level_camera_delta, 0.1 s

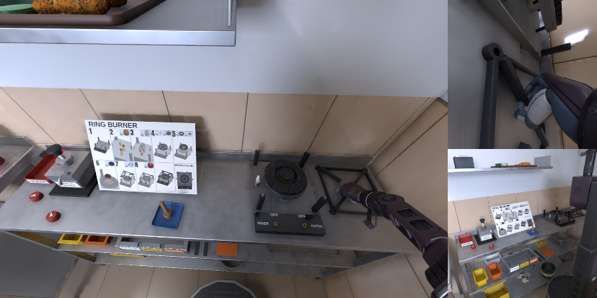R 501 671 346, 36 88 30, -65 0 76, 0, tips 15 30 90, 16 48 92, 6 37 56, -8 33 51, -17 33 46. Base. Camera 676, 0 74 67, 100 0 0

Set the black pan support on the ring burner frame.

R500495499500500500501t505526478i508472473m500500498r500500498l500500498 B500500500
